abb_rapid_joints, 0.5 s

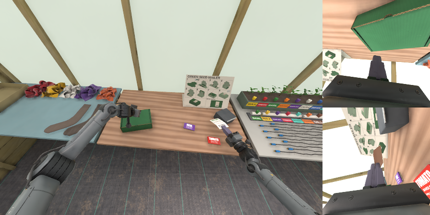R joints 34 51 -63 63 21 18 -22, 689 -410 126, 94 32 -11, -10 -3 -99, 0. L joints 60 28 -53 62 -49 -32 75, 753 201 177, 61 -18 -77, 28 96 0, 0. Torso joints 449. Base. Camera 239 5 801, 68 4 -74, 6 -100 0
T_ROB_R: MoveAbsJ [33.7,51.1,-62.8,63.1,20.6,17.7,-21.8], vmax, fine, tool0;
T_ROB_R: g_MoveTo 0.3;
T_ROB_L: MoveAbsJ [60.3,28.0,-53.3,62.4,-49.0,-31.7,75.2], vmax, fine, tool0;
T_ROB_L: g_MoveTo 0.0;
Set_torso [448.6];
Set_base [0.0,0.0,0.0];

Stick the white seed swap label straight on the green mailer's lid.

T_ROB_R: MoveAbsJ [33.6,51.2,-62.8,63.1,20.6,17.8,-21.8], vmax, fine, tool0;
T_ROB_R: g_MoveTo 0.0;
T_ROB_L: MoveAbsJ [60.2,27.9,-53.3,62.5,-49.0,-31.7,75.3], vmax, fine, tool0;
Set_base [11.3,131.4,-4.3];
